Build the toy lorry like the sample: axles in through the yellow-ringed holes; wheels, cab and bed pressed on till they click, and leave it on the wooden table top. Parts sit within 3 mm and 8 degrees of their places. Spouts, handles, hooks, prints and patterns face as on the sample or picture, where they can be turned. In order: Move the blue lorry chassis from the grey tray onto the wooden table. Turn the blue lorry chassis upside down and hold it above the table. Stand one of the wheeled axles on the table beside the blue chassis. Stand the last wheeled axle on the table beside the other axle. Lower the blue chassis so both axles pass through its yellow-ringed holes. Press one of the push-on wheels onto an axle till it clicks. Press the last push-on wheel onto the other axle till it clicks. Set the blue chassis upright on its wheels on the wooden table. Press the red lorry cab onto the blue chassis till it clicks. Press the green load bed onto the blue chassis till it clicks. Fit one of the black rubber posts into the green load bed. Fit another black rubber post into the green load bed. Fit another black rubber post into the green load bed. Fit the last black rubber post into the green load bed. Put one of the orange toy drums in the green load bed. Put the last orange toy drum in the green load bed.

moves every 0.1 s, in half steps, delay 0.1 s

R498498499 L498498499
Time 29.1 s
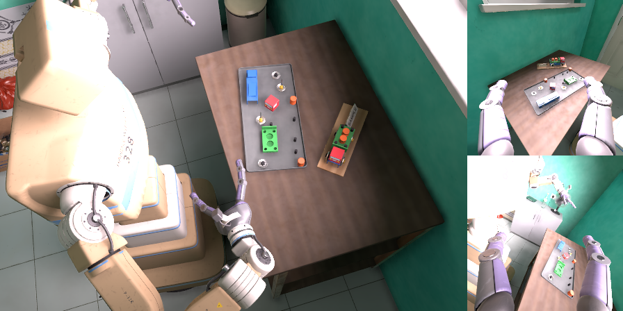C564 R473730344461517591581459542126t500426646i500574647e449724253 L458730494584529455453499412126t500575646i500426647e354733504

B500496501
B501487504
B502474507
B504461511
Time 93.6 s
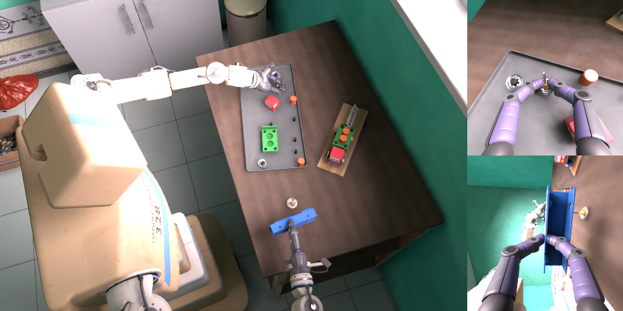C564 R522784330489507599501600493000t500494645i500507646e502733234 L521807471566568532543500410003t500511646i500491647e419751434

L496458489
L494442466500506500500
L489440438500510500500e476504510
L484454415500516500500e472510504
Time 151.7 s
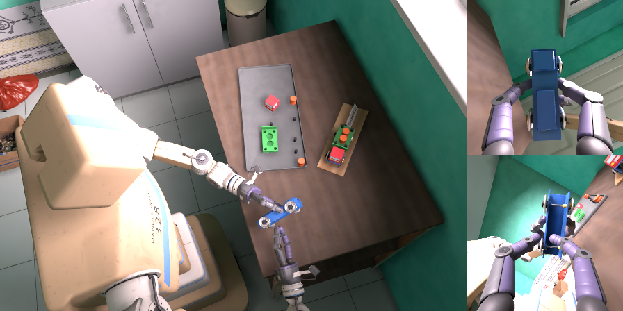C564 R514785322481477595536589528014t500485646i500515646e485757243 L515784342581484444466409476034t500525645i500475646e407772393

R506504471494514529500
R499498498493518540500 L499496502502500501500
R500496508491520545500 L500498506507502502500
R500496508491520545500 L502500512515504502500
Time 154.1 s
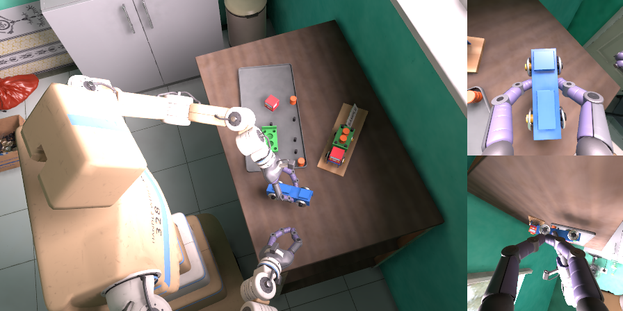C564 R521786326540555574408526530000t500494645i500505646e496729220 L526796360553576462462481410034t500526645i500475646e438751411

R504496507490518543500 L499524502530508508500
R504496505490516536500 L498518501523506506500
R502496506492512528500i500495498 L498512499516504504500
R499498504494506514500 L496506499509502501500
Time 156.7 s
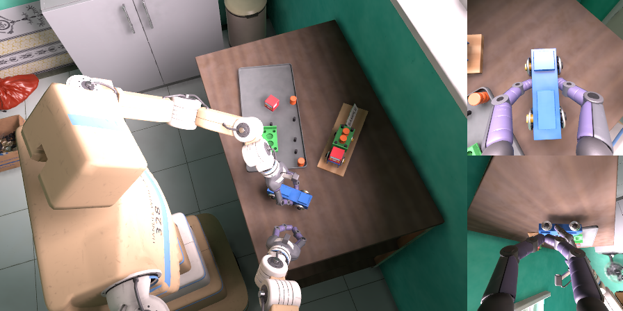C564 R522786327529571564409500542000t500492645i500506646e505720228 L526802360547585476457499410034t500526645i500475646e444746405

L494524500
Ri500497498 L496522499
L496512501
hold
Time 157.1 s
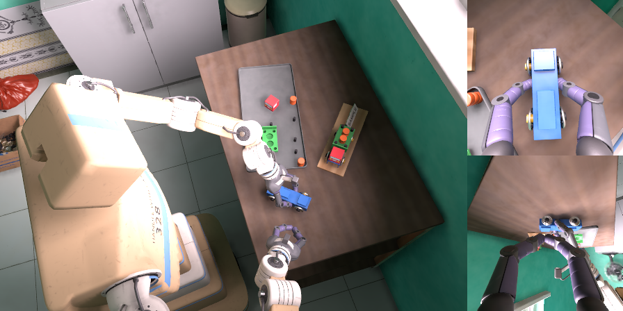C564 R522786327529571564409500542000t500492645i500506646e505720228 L526807360546586477457498410034t500526645i500475646e444747404

Ri500497499
hold
hold
L498498501t500482494i500527490
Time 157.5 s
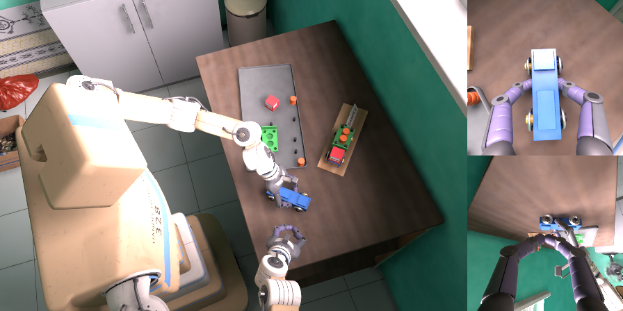C564 R522786327529571564409500542000t500492645i500506646e505720228 L526808360546585476457498410034t500526645i500475646e443747404

Lt500496499i500507499
Lt500502500i500499500
Lt500504500i500497500
L496500501498500501500t500506500i500493500
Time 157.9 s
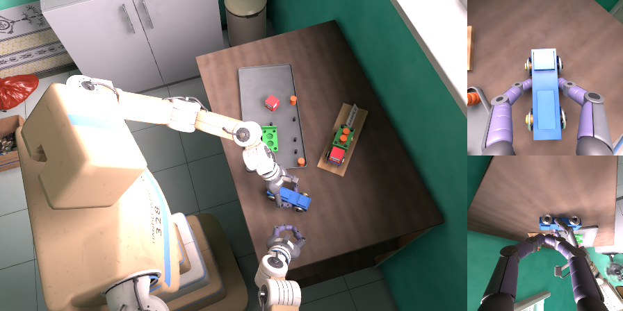C564 R522786327529571564409500542000t500492645i500506646e505720228 L526808360546585477457499410038t500528646i500473647e444747404

Lt500508500i500491499
Lt500506501i500494500
L496492501t500503500
L495476504502500499500
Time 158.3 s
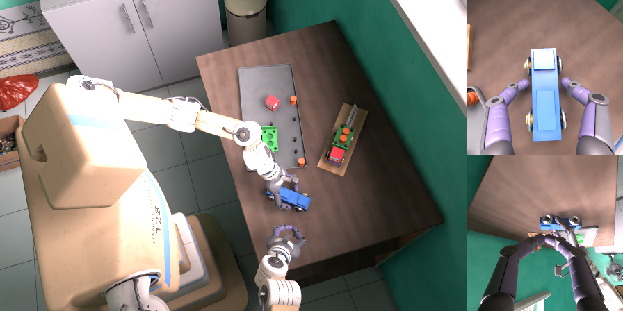C564 R522786327529571564409500542000t500492645i500506646e505720228 L526808360546585476457498410053t500535646i500465646e443747404

L495458510504504499500
L493444531510516499500
L492444557516530499500e522454537
L495460581523544499500
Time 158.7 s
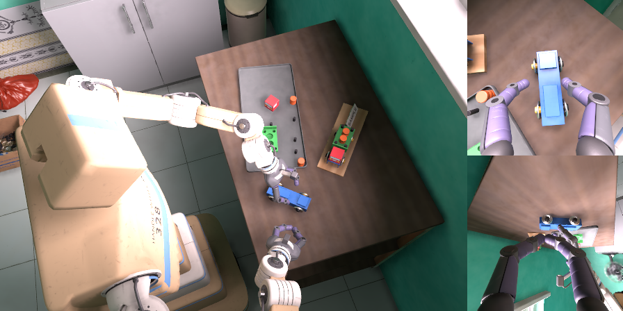C564 R522786327529571564409500542000t500492645i500506646e505720228 L525800364545586477451502413053t500535646i500465647e444745407

L495482594528552502500
L495494600532556501500
L496494597531554499500
Ri500496498 L495494600531554499500
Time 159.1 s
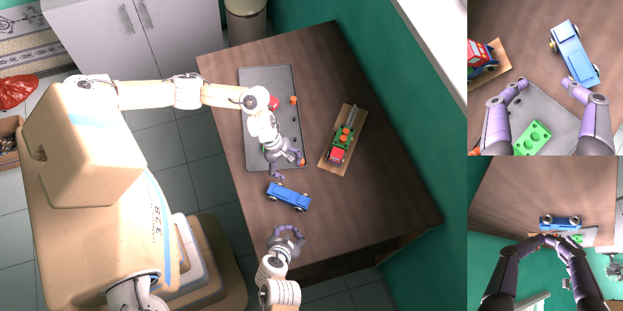C564 R522786328529571564409500542000t500492645i500506646e505720228 L524797383537590479423518438053t500535646i500465647e448735416

L493494599532554501500
L489494600534556502500
Ri500496499 L485494595535554504500
L481494596537552503500
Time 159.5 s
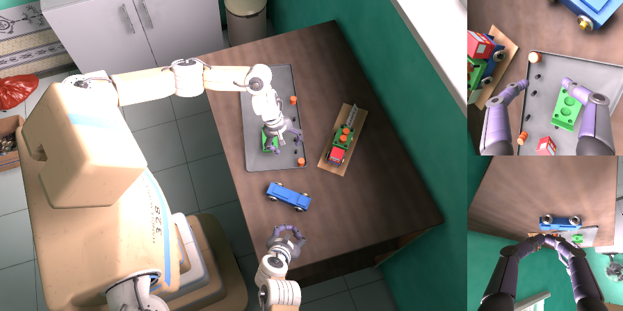C564 R522786328529571564409500542000t500492645i500506646e505720228 L523796406529595489405527482053t500535646i500465647e450724422

L477492595537552503500
L474492594537552505500
L470492595538550507500
L469492591540548509500
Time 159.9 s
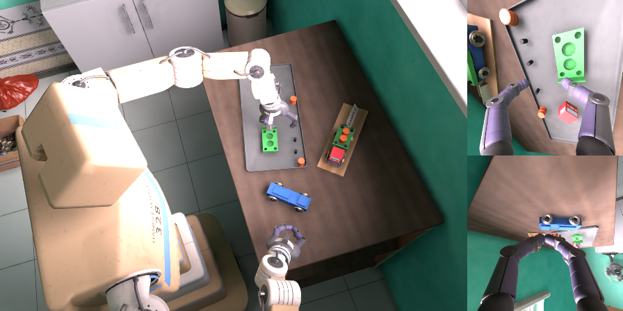C564 R522786328529571564409500542000t500492645i500506646e505720228 L519795423525597502405524519053t500535646i500465647e449719425

L465490590540548509500
L465490584538544509500
L467492575534540508500
L472492559527530506500
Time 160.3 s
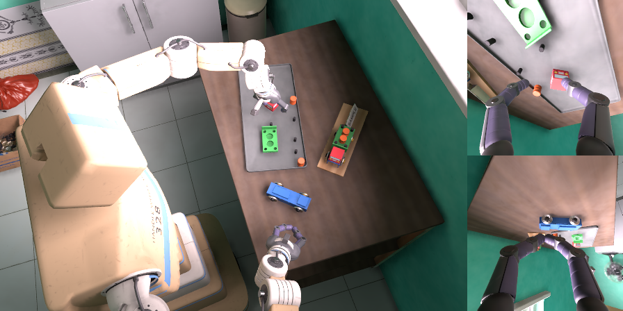C564 R522786328529571564409500542000t500492645i500506646e505720228 L513794442523595520416509554053t500535646i500465647e446717432

Ri500497498 L480494537518520503500
L489496518511510501500
hold
hold
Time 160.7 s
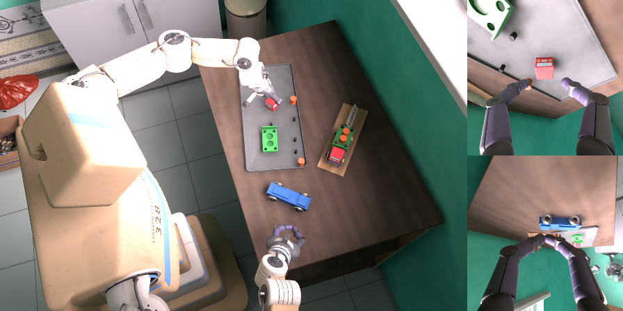C564 R522786328529571564409500542000t500492645i500506646e505720228 L510793449524593528424500565053t500535646i500465647e442716437

hold
hold
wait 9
L501516502500502500500
L503534503500504500500
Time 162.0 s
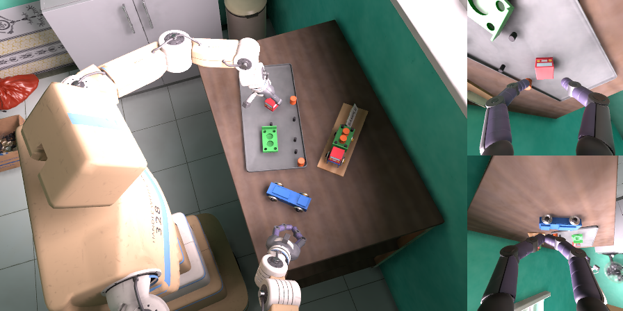C564 R522786328529571564409500542000t500492645i500506646e505720228 L510793449524593528424500565053t500535646i500465647e442716437

L506544506500504500500
L506542506500504500500t500496500i500505500
L504540507
L504532505t500496500i500505500
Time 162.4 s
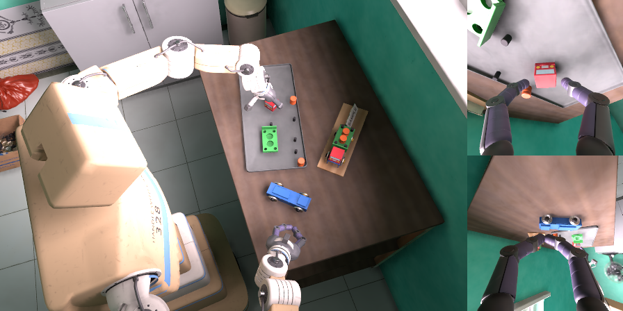C564 R522786328529571564409500542000t500492645i500506646e505720228 L512802450524593528425499566052t500535646i500466647e443720434

L501518504499500498500t500496500i500505500
Lt500496500i500505500
Lt500496500i500505500
Lt500496500i500505500
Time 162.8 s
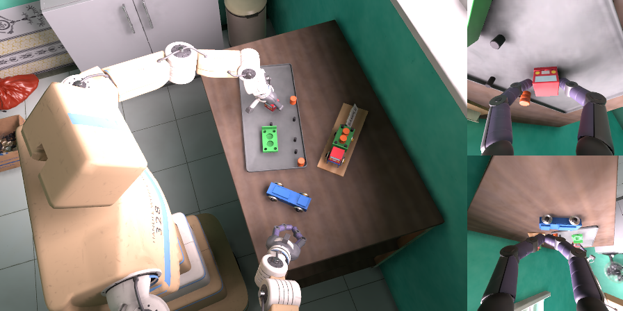C564 R522786328529571564409500542000t500492645i500506646e505720228 L513807451525593527426500567041t500530646i500472647e444722432

Lt500496500i500505500
Li500506498
Lt500489497i500518494
Lt500481493i500529488
Lt500478492i500531487
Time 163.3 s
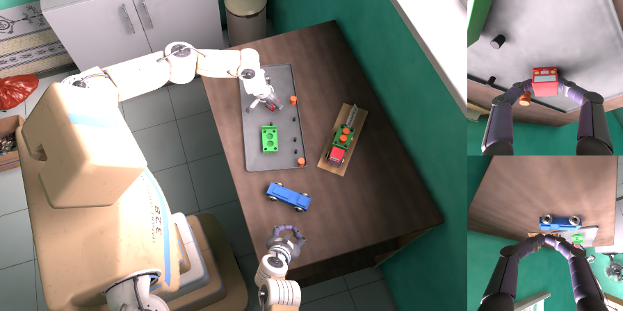C564 R522786328529571564409500542000t500492645i500506646e505720228 L513806451525593527426500567034t500527646i500476646e444722432

Lt500477492i500531487
Lt500478492
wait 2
L493476498
L488454495500496500500e500474513
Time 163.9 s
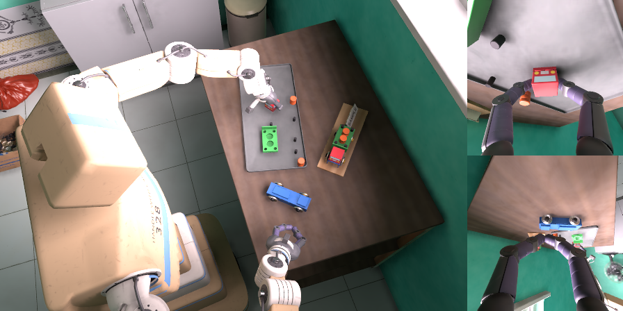C564 R522786328529571564409500542000t500492645i500506646e505720228 L513807451525593527426500567032t500526646i500476646e444722432

L471432488502486499500e491466526
L449424478502476501500e484466530
L428428470503468503500e487468525
L420438464503464503500e498444515
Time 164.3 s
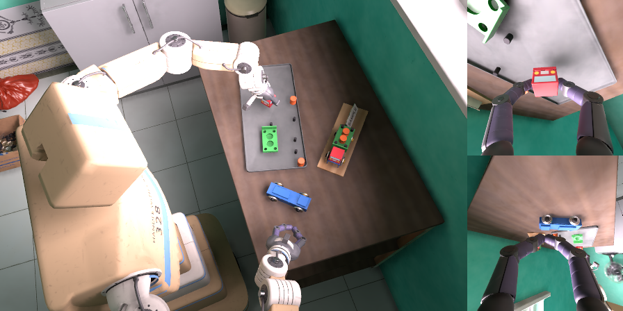C564 R522786328529571564409500542000t500492645i500506646e505720228 L508795449523593530420500560032t500526646i500476646e441717438

L415446461503460503500e508412506
L414452464503458503500e517398493
Re501500504 L417464469501456504500e516412483
L426474470499456504500e514430479
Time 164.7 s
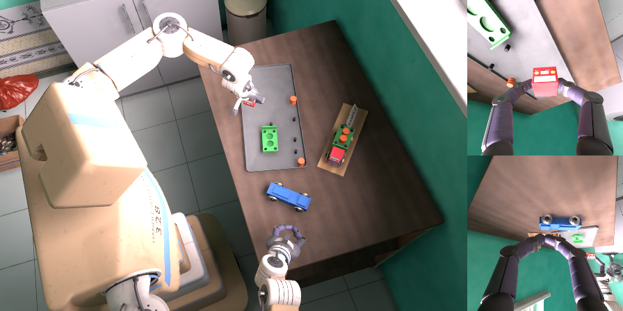C564 R522786328529571564409500542000t500492645i500506646e505720228 L492784442514592537407498538032t500526645i500476646e441702440

L440490474499458502500e516458476
L451502477497458503500e514472479
Ri500496499 L463520480494458502500e520490475
L475532480493458498500e518498478
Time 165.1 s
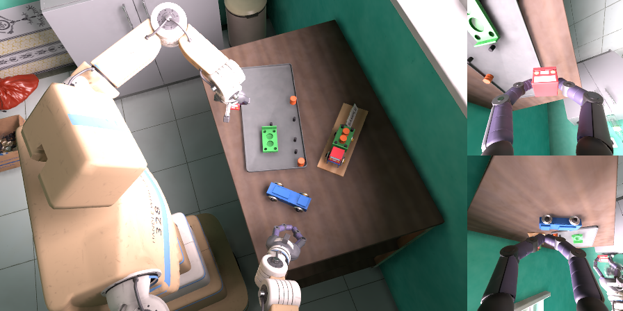C564 R522786328529571564409500542000t500492645i500506646e505720228 L478782436500592538400497505032t500526645i500476646e444690436

R498498501 L483546484493460496500e519514480
L490554488493462496500e515530487
L493558490491462497500
L493556490491466497500
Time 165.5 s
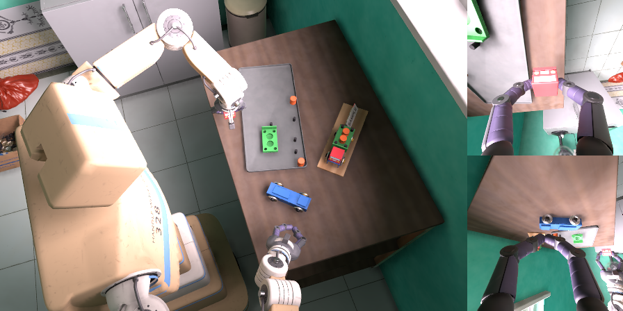C564 R522786328529571564409500542000t500492645i500506646e505720228 L475791433492594534402499480032t500526645i500476646e446693433

L494546494494478495500
L495538497497490497500
L496522499499496498500
hold
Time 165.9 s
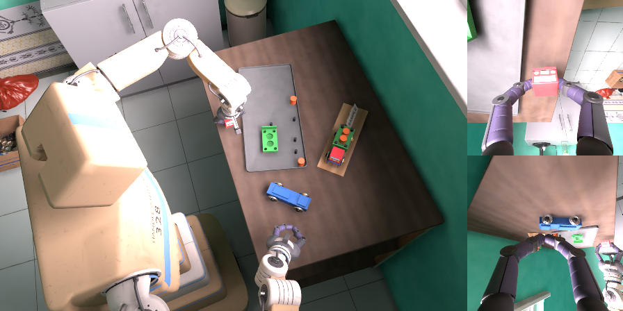C564 R522786328529571564409500542000t500492645i500506646e505720228 L474802432489595528407500464032t500526645i500476646e447701433

hold
hold
L498508501500500500500
L498520501
L498524499501498502500
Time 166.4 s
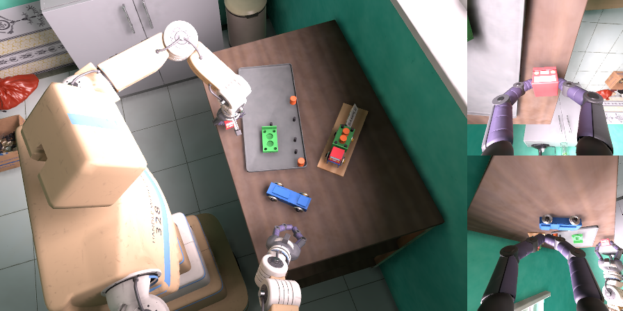C564 R522786328529571564409500542000t500492645i500506646e505720228 L474803432489595528407500463032t500526645i500476646e447702433

L496520499
L496510499
hold
hold
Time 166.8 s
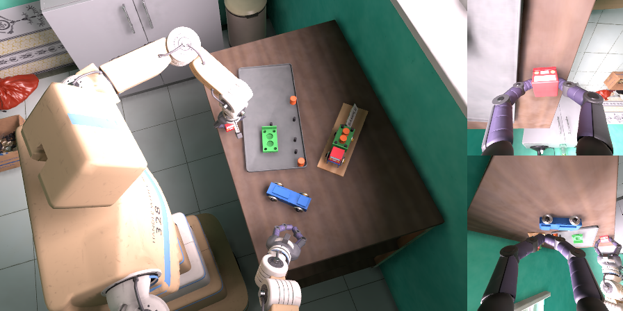C564 R522786328529571564409500542000t500492645i500506646e505720228 L474808432488595528407499462032t500526645i500476646e448706431

Ri500497498 L498498501t500489497i500517495
Lt500501500i500501500
L498496501t500502500i500498500
Lt500504500i500496500
Lt500508500i500491500
Lt500508500i500491500
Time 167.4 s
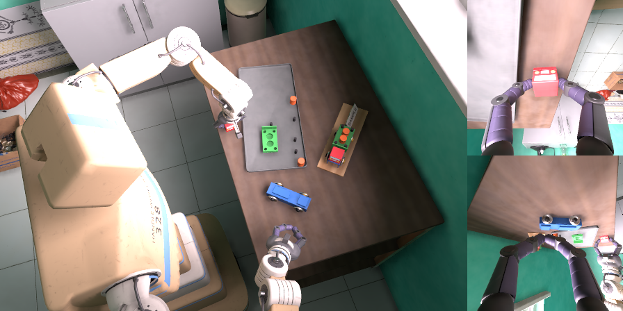C564 R522786328529571564409500542000t500492645i500506646e505720228 L474808431488595528407499462038t500529646i500474646e448706432

L496498501493500498500t500505500i500493500
L496498501486500494500t500501500i500497500
L495496504476500491500e457504551
L495496506467498487500
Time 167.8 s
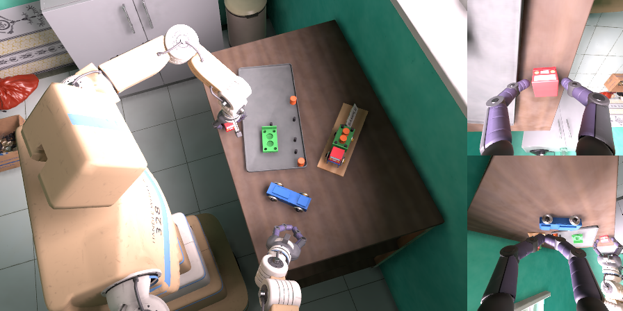C564 R522786328529571564409500542000t500492645i500506646e505720228 L474808431489597524407499462053t500536646i500466646e446705434

L494496508462498485500
L494496508461500481500
L494496508459500481500
L496498507459500481500
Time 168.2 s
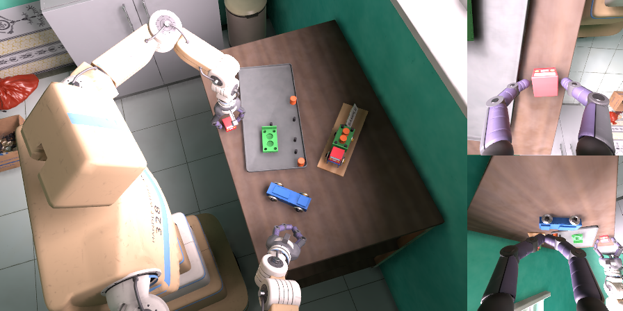C564 R522786328529571564409500542000t500492645i500506646e505720228 L474807432499600499408499462052t500535646i500466646e432706447

L496498507459500481500
L495498506459500481500
L495498506459498481500
L495498506459498483500
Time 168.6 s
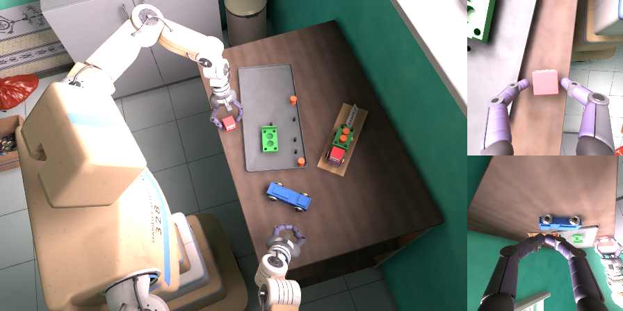C564 R522786328529571564409500542000t500492645i500506646e505720228 L474807433512595471407500462052t500535646i500466646e419709455

L495498506461500483500
L497498503466500485500
L497498503474500489500
L496496501483500493500
